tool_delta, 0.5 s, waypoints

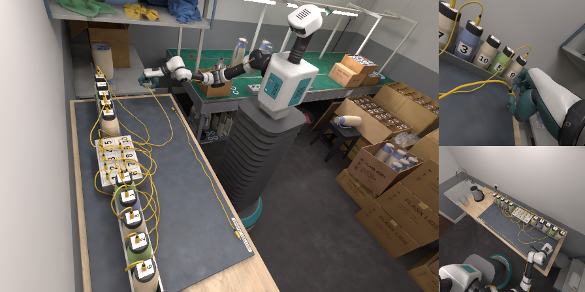R -271 709 1117, -34 93 -11, -91 -36 -22, 1, tips 17 36 106, 19 58 107, 6 45 63, -10 43 56, -22 42 51. Base. Camera 870, 15 68 71, 98 -21 0

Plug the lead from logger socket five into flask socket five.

R511597484493536552499t501512493i501490494m500499500r500500500l501498502 B499500500
